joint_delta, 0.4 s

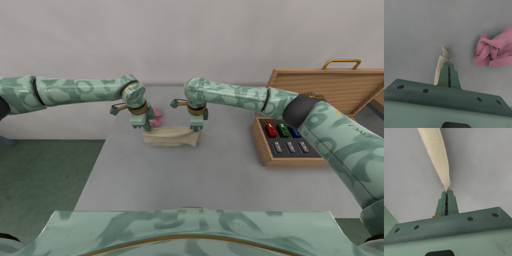R joints 77 13 -87 87 106 -106 17, 455 -15 123, 0 0 -100, 100 1 0, 3. L joints 92 41 -107 101 -121 86 -54, 457 197 122, -1 0 -100, 100 0 -1, 2. Torso joints 385. Base. Head 0 54. Camera 123 0 591, 58 0 -81, 0 -100 0

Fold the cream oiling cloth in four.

R547508502533559470537503 L545515508534517541493498 B500500500 E499500
